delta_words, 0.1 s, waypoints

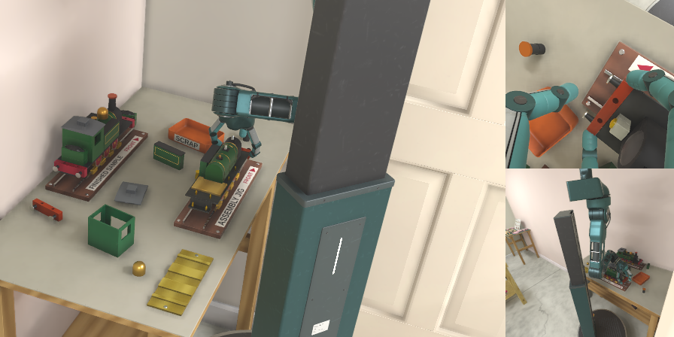R 82 940 1656, 11 91 40, -29 41 -86, 67, tips 0 -23 153, 44 26 153, -45 26 153. Base. Camera 1013, 7 52 85, 99 -12 0

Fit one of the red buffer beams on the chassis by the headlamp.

R down 1 tipleft 1 close 15t500500500i485491498m516491498 B501500500
